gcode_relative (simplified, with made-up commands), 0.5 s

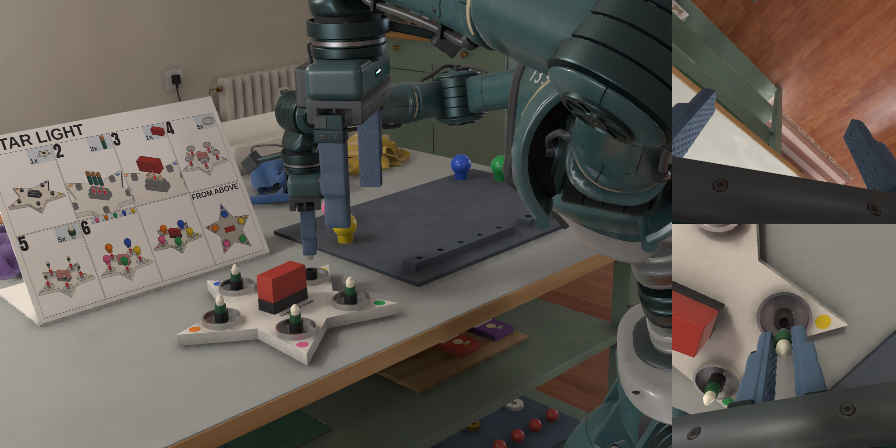R 483 -206 78, 0 0 -100, 25 -97 0, 15. L 268 318 329, 0 0 -100, 0 100 0, 110. Base. Camera 71 1070 562, 26 -91 -32, -96 -26 -5

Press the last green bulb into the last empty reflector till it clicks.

T1 G91 G1 X0.5 Y-0.1 Z-6.5 A0.0 B0.0 C0.0 S0.0
